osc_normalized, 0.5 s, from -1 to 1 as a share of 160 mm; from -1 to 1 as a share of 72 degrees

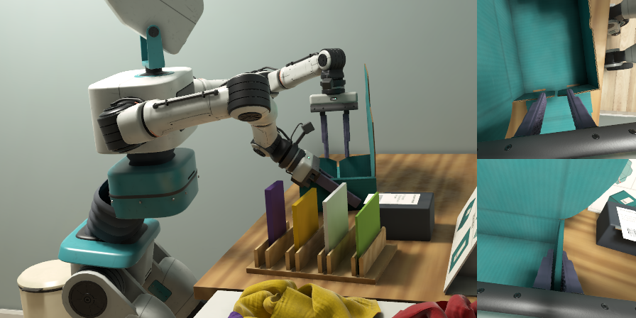R 546 -44 26, 79 2 -61, 1 -100 -1, 14. L 502 219 84, 1 -13 -99, -100 -1 -1, 44. Base. Camera 558 -1783 552, -16 96 -23, 99 14 -8

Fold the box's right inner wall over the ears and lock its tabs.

[-0.010, -0.023, 0.108, -0.031, 0.019, -0.004, 0.88, 0.000, 0.000, 0.000, 0.000, 0.000, 0.000, 0.31, 0.000, 0.001, 0.001]
